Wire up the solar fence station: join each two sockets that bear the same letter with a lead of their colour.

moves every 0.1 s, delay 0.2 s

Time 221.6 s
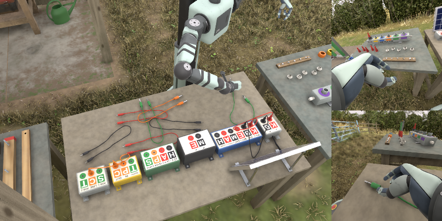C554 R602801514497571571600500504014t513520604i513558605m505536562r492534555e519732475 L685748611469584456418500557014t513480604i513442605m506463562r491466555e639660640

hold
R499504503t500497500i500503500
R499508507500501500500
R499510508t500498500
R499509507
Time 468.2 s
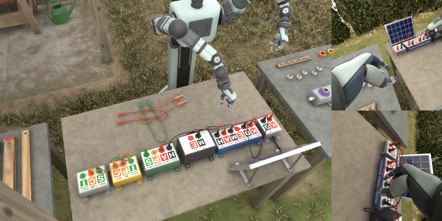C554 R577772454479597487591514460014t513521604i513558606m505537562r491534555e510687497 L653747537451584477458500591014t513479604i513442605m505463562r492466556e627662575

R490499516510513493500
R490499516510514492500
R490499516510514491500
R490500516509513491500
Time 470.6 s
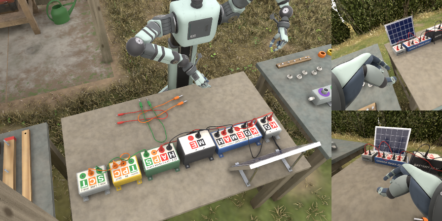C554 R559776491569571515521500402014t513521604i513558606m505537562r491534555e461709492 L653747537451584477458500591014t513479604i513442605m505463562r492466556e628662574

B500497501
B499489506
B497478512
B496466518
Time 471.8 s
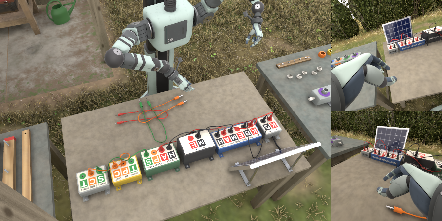C554 R530776484565571527538500408014t513521604i513558606m505537562r491534555e434709468 L615747545456584469443500582014t513479604i513442605m505463562r492466556e583662578

B494450527
B495459523
B497470517
B498481510
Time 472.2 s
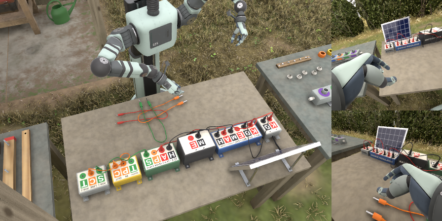C554 R517776479563571533546500411014t513521604i513558606m505537562r491534555e423709455 L596747547459584465436500577014t513479604i513442605m505463562r492466556e562662577

hold
hold
hold
hold
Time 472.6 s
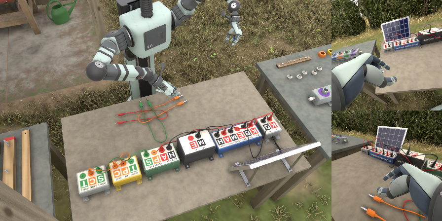C554 R515776478562571534548500412014t513521604i513558606m505537562r491534555e421708452 L592747547459584465435500576014t513479604i513442605m505463562r492466556e558662577

hold
hold
hold
hold
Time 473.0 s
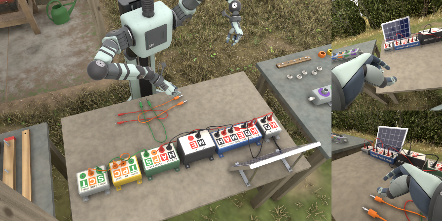C554 R515776478562571534548500412014t513521604i513558606m505537562r491534555e421709452 L593747547459584464435500576014t513479604i513442605m505463562r492466556e558662577

hold
R498515500
R496532499
R496543498500501499500
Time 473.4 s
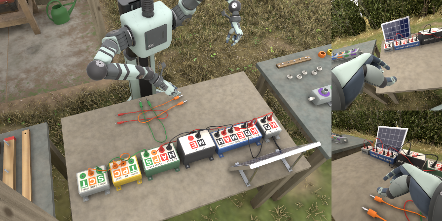C554 R515778478562571534548500412014t513521604i513558606m505537562r491534555e420711451 L593747548459584464435500576014t513479604i513442605m505463562r492466556e558662577

R498545499
R500539500500501500500
R501528502
R501515502
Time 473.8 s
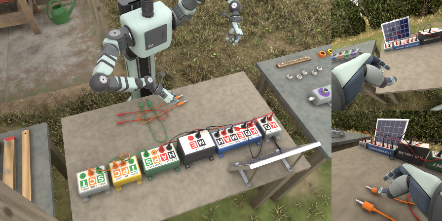C554 R514797477562571533547500412014t513521604i513558606m505537562r491534555e420731450 L592747547459584465435500576014t513479604i513442605m505463562r492466556e558662577

R500505501
hold
hold
hold
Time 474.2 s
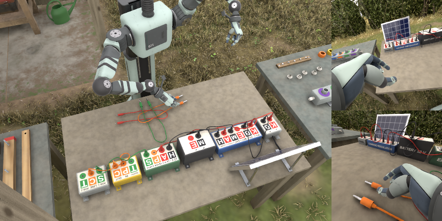C554 R515801478562571533547500412014t513521604i513558606m505537562r491534555e422734451 L593747547459584464435500576014t513479604i513442605m505463562r492466556e558662577

hold
R500499501
hold
R500500501
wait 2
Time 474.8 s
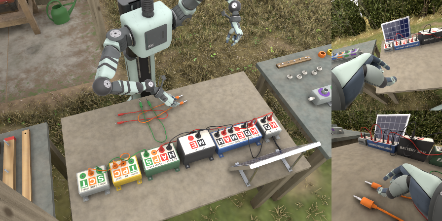C554 R515801478562571533547500412014t513521604i513558606m505537562r491534555e422734450 L593747547459584464435500576014t513479604i513442605m505463562r492466556e558662577

hold
R502504502t500498500i500502499
R505509504
R506510505
R505509504i500501500
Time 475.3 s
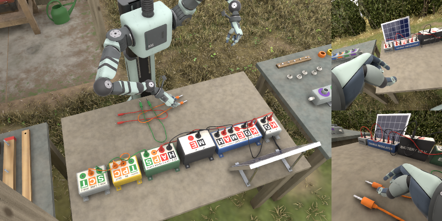C554 R516803478562571533547500412016t512519604i513559605m505537562r491534555e424736450 L593747547459584464435500576014t513479604i513442605m505463562r492466556e558662577

R504508503
R503508502
R502507502
R500506501
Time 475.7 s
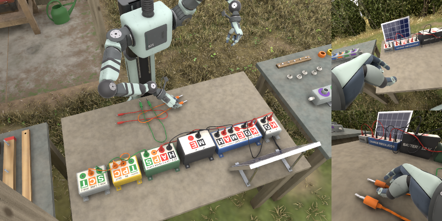C554 R518807479562571533547500412017t512519604i513560605m505537562r491534555e428739451 L593747547459584464435500576014t513479604i513442605m505463562r492466556e558662577

R499503501
hold
hold
hold
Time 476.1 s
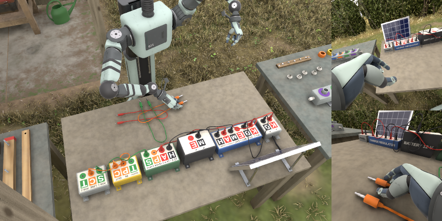C554 R519809480562571533547500412017t513519604i513560605m505537562r491534555e428741451 L593747547459584464435500576014t513479604i513442605m505463562r492466556e558662577

R499501501
hold
R499501500
Rt500504500i500497500
Rt501510498i501491498m500500498r500500498
